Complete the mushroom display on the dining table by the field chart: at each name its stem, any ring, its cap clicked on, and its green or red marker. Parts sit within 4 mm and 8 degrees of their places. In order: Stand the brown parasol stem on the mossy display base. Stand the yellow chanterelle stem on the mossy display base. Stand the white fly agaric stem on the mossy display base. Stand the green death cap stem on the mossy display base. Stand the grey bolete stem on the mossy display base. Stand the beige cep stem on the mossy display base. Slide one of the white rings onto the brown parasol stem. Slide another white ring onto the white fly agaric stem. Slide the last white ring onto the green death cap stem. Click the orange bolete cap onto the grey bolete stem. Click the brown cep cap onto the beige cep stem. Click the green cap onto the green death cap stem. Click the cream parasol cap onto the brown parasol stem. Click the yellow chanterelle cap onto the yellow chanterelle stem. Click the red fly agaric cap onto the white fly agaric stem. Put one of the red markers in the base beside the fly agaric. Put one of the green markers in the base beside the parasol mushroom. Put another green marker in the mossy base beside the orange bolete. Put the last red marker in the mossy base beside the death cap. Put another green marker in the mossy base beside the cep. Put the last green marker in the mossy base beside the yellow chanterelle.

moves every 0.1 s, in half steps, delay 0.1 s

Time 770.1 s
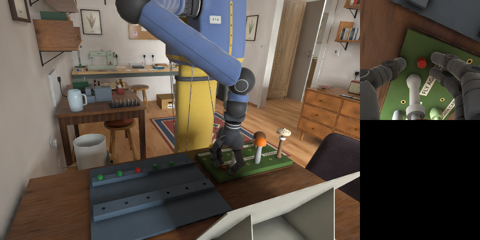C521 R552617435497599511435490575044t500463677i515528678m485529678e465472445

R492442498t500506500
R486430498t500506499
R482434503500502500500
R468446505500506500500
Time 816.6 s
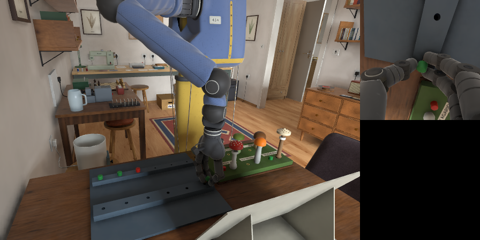C521 R532618412501600499446502584008t500484677i515515677m485514678e448472450

R502500502
hold
R500498502
R500498504
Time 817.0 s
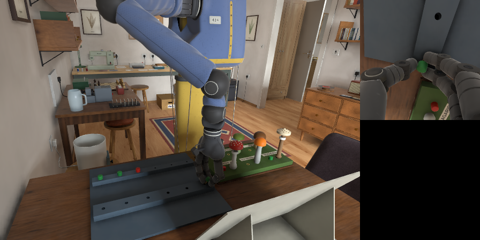C521 R532619412501600499446502584008t500484677i515515677m485514678e448472450

hold
R500498502
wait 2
Ri500502500
hold
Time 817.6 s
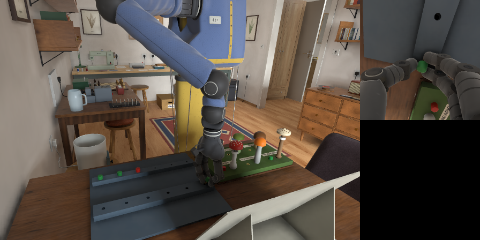C521 R532619412501600499446502584008t500484677i515515677m485514678e448472450

hold
Ri500502500
hold
Ri500502500
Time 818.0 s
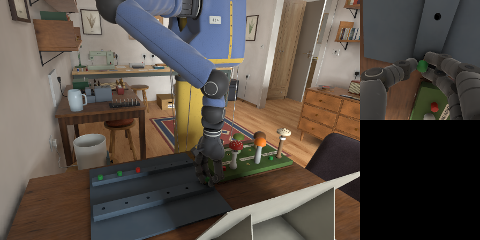C521 R532619412501600499446502584009t500484677i515518677m485514678e448472450

Ri500502500
Ri500502500
Ri500502500
hold
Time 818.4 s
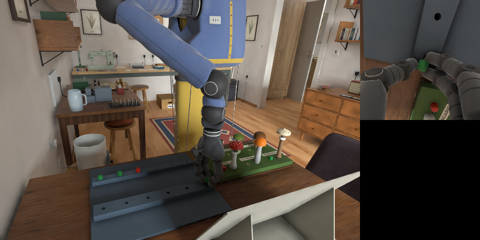C521 R532619412501600499446502584010t500484677i515520678m485514678e448472450

hold
hold
hold
hold
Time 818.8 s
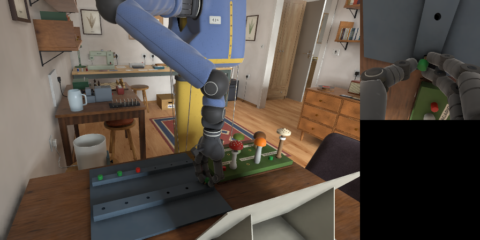C521 R532619412501600499446502584011t500484677i515521678m485514678e448472450

hold
hold
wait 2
R500496502500500502500
R498494502502502502500
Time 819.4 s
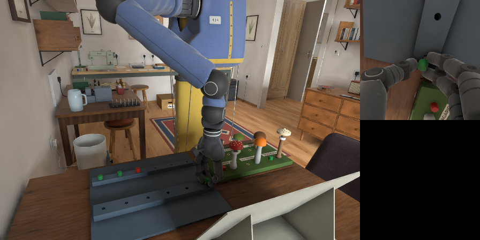C521 R532619412501600499446502584011t500484677i515521678m485514678e448472450

R496496502
R494496502i500501500
R494496502
R496496502
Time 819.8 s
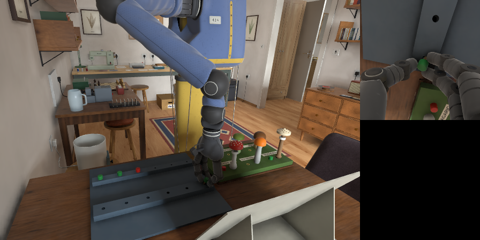C521 R531619412500600500447500585011t500484677i515521678m485514678e448472450

R496498502
R496498502
R496496502
R496496502
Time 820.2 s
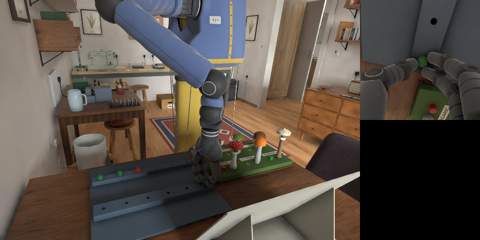C521 R530619412500600500447500585011t500484677i515522678m485514678e447472451

hold
hold
hold
R500496500t500496500i500496501m500504501
R500496498500498502500
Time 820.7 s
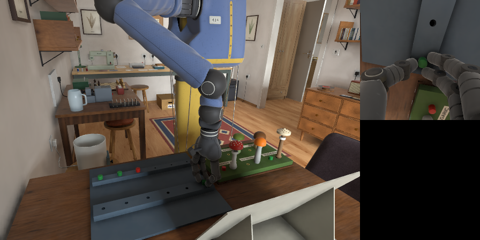C521 R529619412500600500447500585012t500484677i515521678m485514678e447472451

R500498500i500497500m500504500
R502500502500500500500
hold
hold
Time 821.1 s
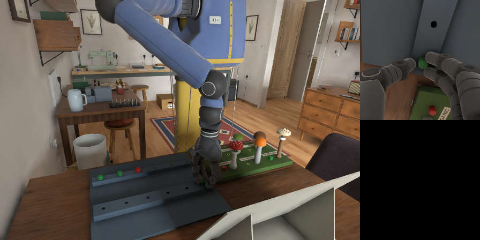C521 R529619411500600500446500584015t500480677i515518678m485518678e447472450

hold
R500498502t500506500i500495500m500496500
hold
Rt500506499m500496500
R500498502t500500499i500495500m500495500
Ri500495500m500500501
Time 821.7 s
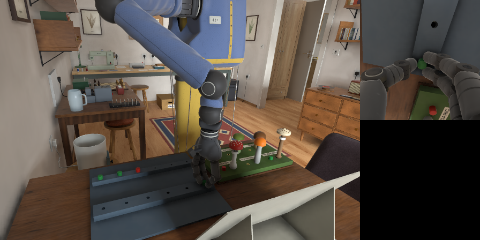C521 R529619411500600500446500584009t500483678i515514678m485515678e447472450

Rt500504499i500499500m500499500
R500496502t500508498i500499499m500498499
Rt500511497i500497498m500496498
Rt500510496i500496498m500495498
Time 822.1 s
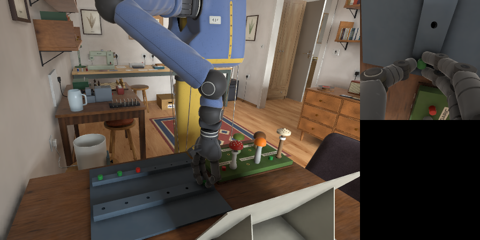C521 R529619411500600500446500584006t500484677i515513678m485514678e447472451

R502494502i500495498m500493497
R502484502t500507497i500494498m500492497
R502472502t500508497i500495498m500494497
R500462502m500494498e494478500
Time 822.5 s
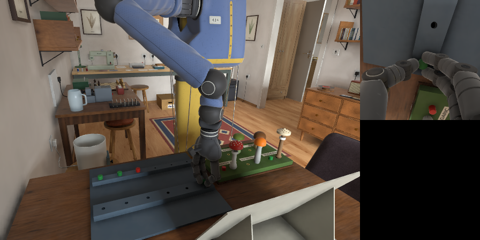C521 R529617411500600500446500584004t500487676i515512678m485514678e446470451

R500450502
R500432502
R504418504
R516416512
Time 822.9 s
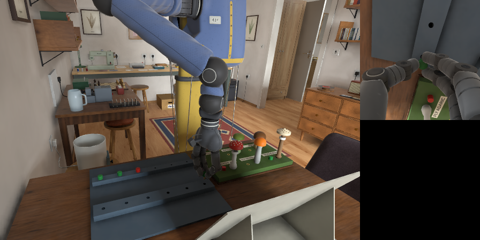C521 R529606411500600499446501584004t500487676i515512678m485514678e443463452

R531422523
R551432539e522470489
R569440548e538474483
R580452556e547484479
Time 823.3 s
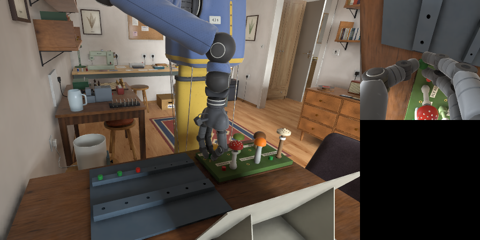C521 R537590417500600499446501584004t500487676i515512678m485514678e446456450

R582460560e551488480
R584464562
R584470562
R586476563
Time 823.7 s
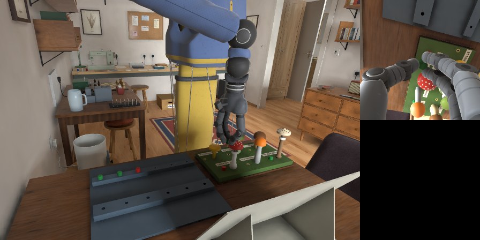C521 R555582429500600499446501584004t500487676i515512678m485514678e458454446

R584480562
R582492562
R576504554502500500500
R555524542e560516488
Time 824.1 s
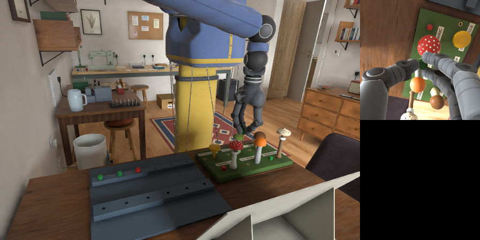C521 R573579442500600499446501584004t500487676i515512678m485514678e474456442

R533544527
R514566514
R504584504
R500594502
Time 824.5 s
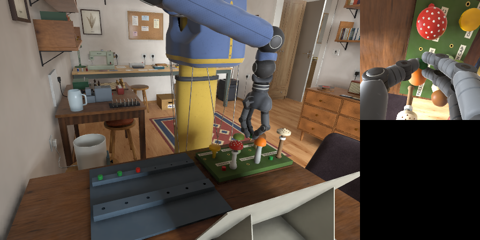C521 R579591446500600500446500584004t500487676i515512678m485514678e481464441

R500592502e514558504
R504574504e516546504
R508554506e514532502
R506534506e508524502
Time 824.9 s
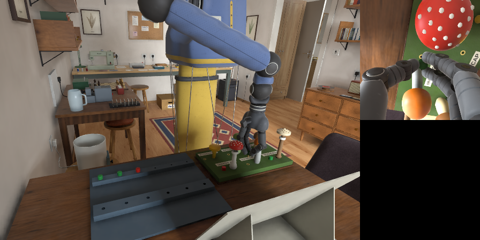C521 R580610447500600501446499584004t500487676i515512678m485514678e485473441

R504518506e502516502
R502506504e500510502
Re498510502
hold
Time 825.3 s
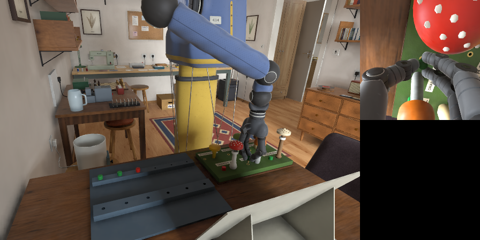C521 R580614447500600500446500584004t500487676i515512678m485514678e486475441

hold
R502498500
R504500502
R504500502
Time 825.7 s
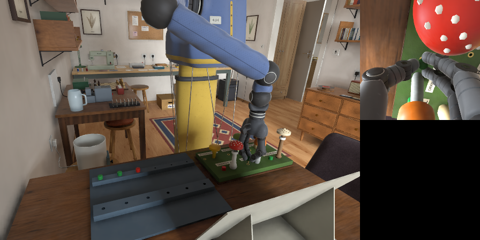C521 R581614447500600500446500584004t500487676i515512678m485514678e486476441

R502502502
R502502502
R500504504
R500506504
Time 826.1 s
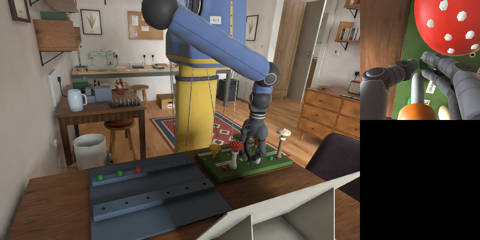C521 R581615447500600500446500584004t500487676i515512678m485514678e486477442

R500508502
R502506502
R502506502
R500508502
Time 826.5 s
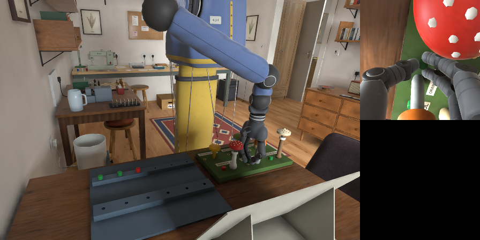C521 R581617447500600500446500584004t500487676i515512678m485514678e486478442

R500508502
R500504502
hold
hold
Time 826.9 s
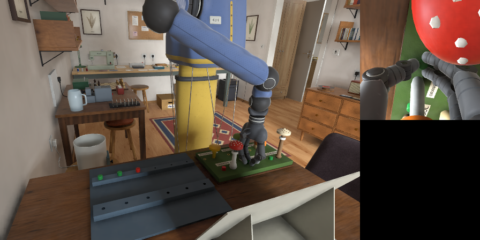C521 R581619447500600500446500584004t500487676i515512678m485514678e486479442

Rt500507497
Rt500501498i500500499m500498498
Rt500491500i500509500m500507499
Rt500484500i500514500m500513500
Rt500484501i500516501m500514501
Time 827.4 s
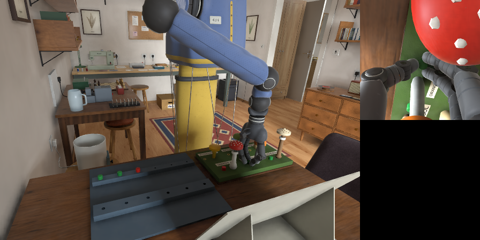C521 R581619447500600500446500584011t500483676i515516677m485517677e486479442

Ri500510501
Rm500504500
Rt500499500i500501500
hold
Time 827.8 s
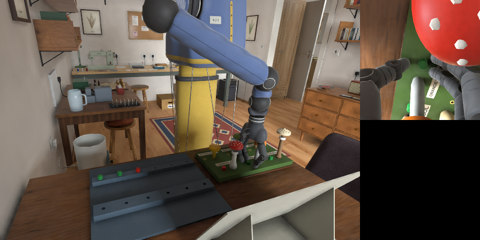C521 R581619447500600500446500584037t500470676i515529678m485529678e486479442

hold
R502494504
R502484502
R500468502
R494444500
R488422498e478454497
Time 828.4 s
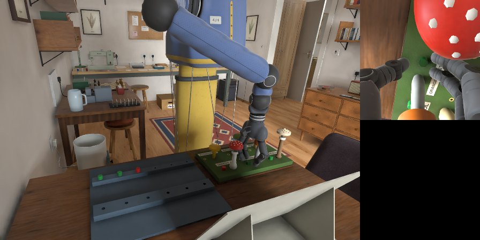C521 R581614447500600500446500584037t500470676i515529678m485529678e484475442

R490404496e478442497
R496398502e484438496
R498404502
R492420500
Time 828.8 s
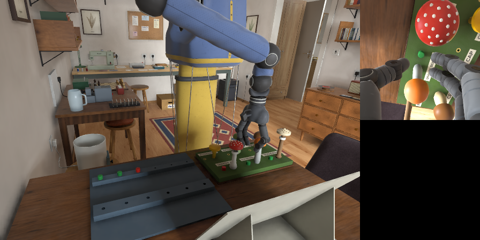C521 R579594446501600499446501584037t500470676i515529678m485529678e479462441

R468440495502500502500
R440460494502502502500
R412480491502504502500
R398494487502504502500e407490523
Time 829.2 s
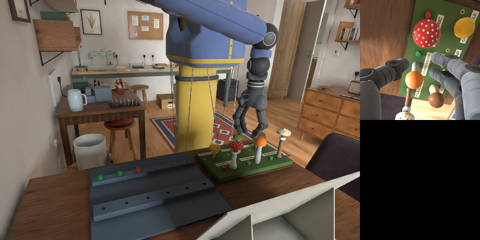C521 R569583445500600500447500585037t500470676i515529678m485529678e466456443

R394506485504504502500
R394512485504504502500
R394516487502504504500
R396518485502504504500e417504534
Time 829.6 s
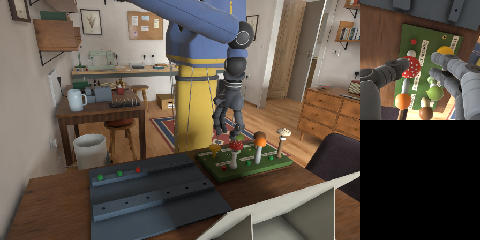C521 R546585441499600503450497586037t500470676i515529678m485529678e446457450

R396520485502506502500e417504538
R396518487502506502500e417508542
R396518487502504502500e421506544
R396522487502504502500e427508544
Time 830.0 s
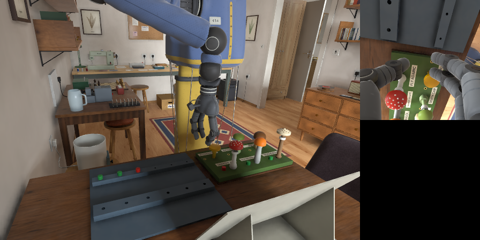C521 R522590438498600504453495588037t500470676i515529678m485529678e428457459

R395520483502506502500e429506546
R398518485502506502500e431508548
R396520485502506502500e441508544
R398522485502504502500
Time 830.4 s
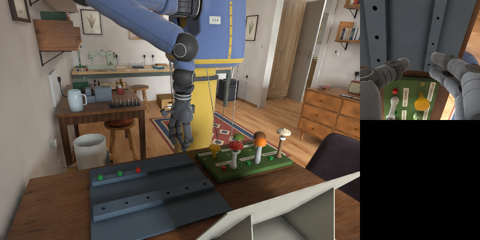C521 R499595434497600507457493590037t500470676i515529678m485529678e413458469

R398526485500504502500
R398530487500504502500
R404536487502504502500
R412544489502504502500e477510523
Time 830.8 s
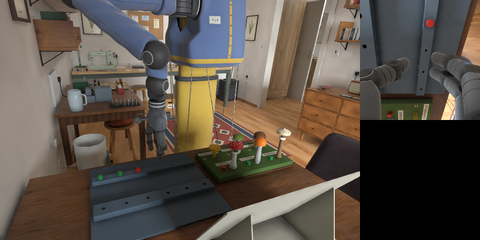C521 R476602430497600509460491591037t500470676i515529678m485529678e403461478

R436544492
R460540495
R482530499
R494518502498502502500
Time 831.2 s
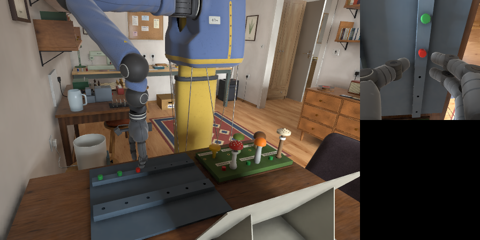C521 R464612429496599510461489591037t500470676i515529678m485529678e401463480

R500506502
hold
hold
hold
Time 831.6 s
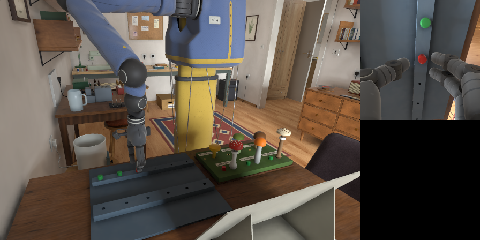C521 R463614428496599509462490592037t500470676i515529678m485529678e401463480

R500506504t500505500i500495500m500495500
R500514506
R500520506i500495500m500495500
R500522504t500505500i500495500m500495500
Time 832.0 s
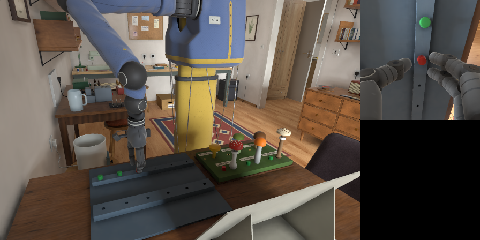C521 R463617429496599510462489592028t500474676i515524678m485524678e402465479

R500518502i500495500m500495500
R500510502t500505500i500495500m500495500
Rt500505500i500495500m500495500
R502498504i500495500m500495500
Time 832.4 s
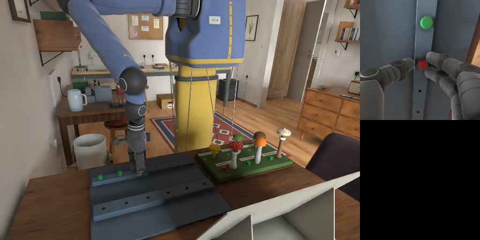C521 R463620429496599510462489592016t500480676i515519678m485519678e403466478

Rt500504500i500495500m500495500
Rt500504500i500495500m500495500
Rt500504500i500495500m500495500
Rt500505500i500494500m500495500
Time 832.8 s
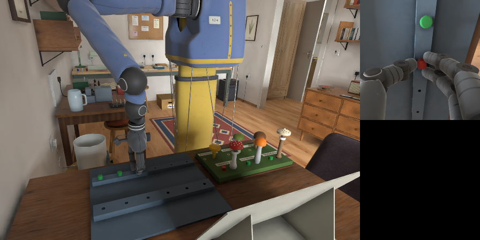C521 R463620429496599509462490592008t500484677i515514678m485514678e403466478

Rt500499500i500494500m500500499
Rt500502499i500498499m500498499
R500498502t500505498i500496498m500495498
Rt500509497i500495497m500493498
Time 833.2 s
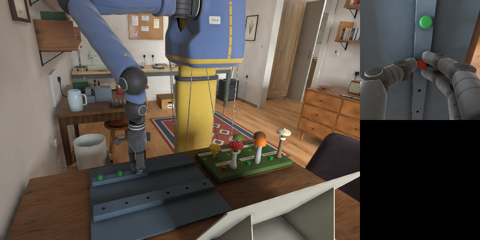C521 R463620429495599510462489592006t500484677i515513679m485513678e403466478

R502496502t500509497
R502492502i500494498m500493498
R502484502
R500474502
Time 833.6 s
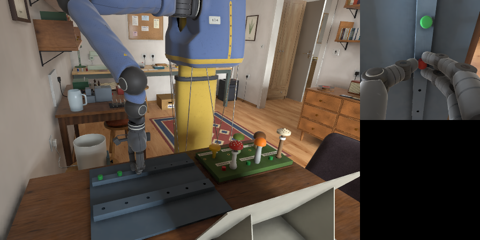C521 R463619429496599509462490592004t500486677i515512678m485512678e403466479

R500462502
R504454504e492482506
R520448511500498500500
R543446517502496500500
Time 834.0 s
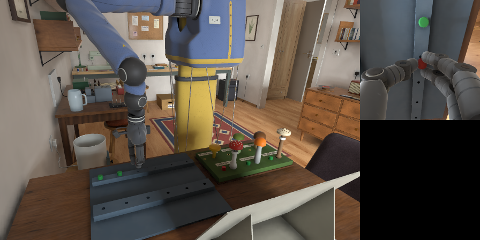C521 R464610430496600509461490592004t500486677i515512678m485512678e400462481

R567450526502494500500
R587460533
R595468537500494500500e539492463
R597474539500492502500
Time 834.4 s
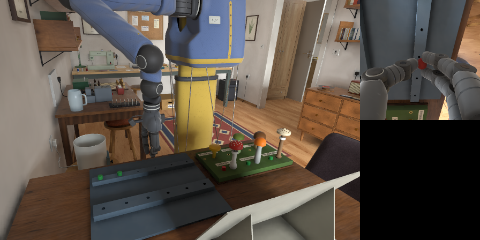C521 R481601436496600509458490590004t500486677i515512678m485512678e405460476

R599478541502492500500
R599482541502494500500
R599484539502494500500
R599486541502492500500e567500452
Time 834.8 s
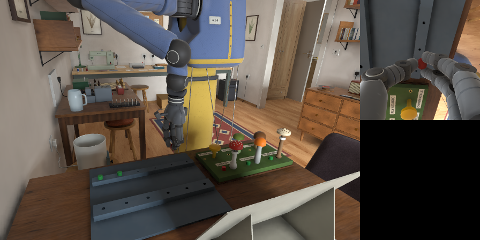C521 R503598444495599509453490588004t500486677i515512678m485512678e417460466

R599486539500492500500e573500452
R601484539500492500500e575504454
R599486541500492500500e573506458
R599486541500492498500e577502460
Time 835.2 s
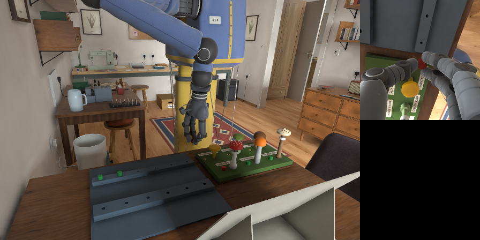C521 R525595452494599508448490585004t500486677i515512678m485512678e434460456

R597488541502494500500
R599492539502494500500
R601498539500494500500
R595506539500494500500e593514469
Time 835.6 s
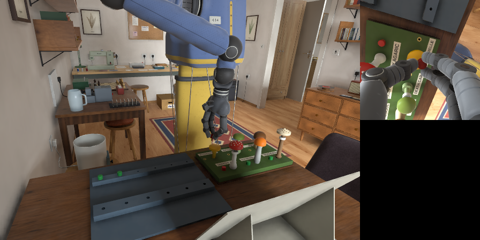C521 R546594460494599508444490582004t500486677i515512678m485512678e455462447

R585518537500494498500
R569530528500496498500
R543548517
R518560507500498500500
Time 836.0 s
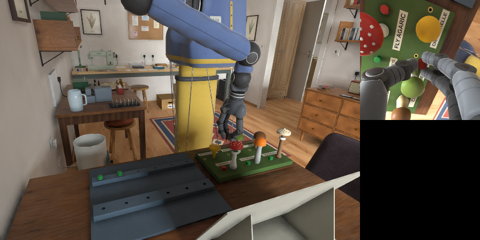C521 R561601466493599508441489580004t500486677i515512678m485512678e471468443

R508558506
R506550508500500498500
R506534506e506520502
R506520506
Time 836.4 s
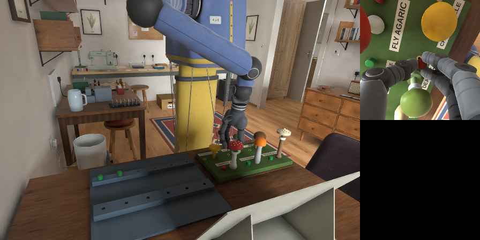C521 R562613467494599509441489580004t500486677i515512678m485512678e475476443

hold
hold
hold
hold
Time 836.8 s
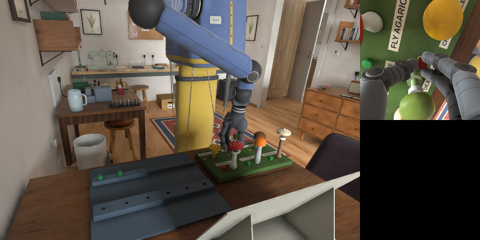C521 R563614467494599509441489580004t500486677i515512678m485512678e475476443

hold
R502500502
R504502502
R504504502
R502504504
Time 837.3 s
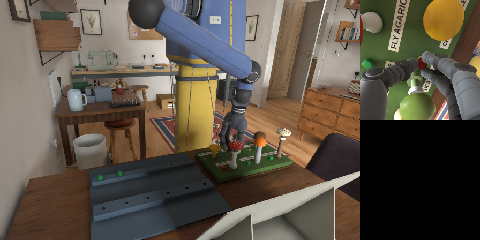C521 R563615467494599509441489580004t500486677i515512678m485512678e476477443

R500506504
R500508502
R502508502
R502506504
